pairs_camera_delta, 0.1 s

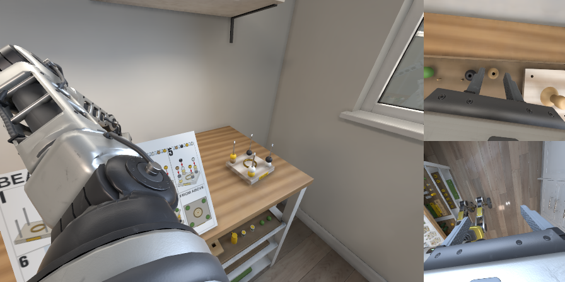R 399 154 -230, 0 87 49, 47 44 -77, 110. L -407 62 704, -13 60 79, 94 -16 29, 42. Base. Head 62 30. Camera 465, 0 -87 -50

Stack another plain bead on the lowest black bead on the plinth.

R: position x=+0 y=+0 z=+0 | L: position x=+0 y=+8 z=+5 | head pan=-0.1 tilt=+0.0
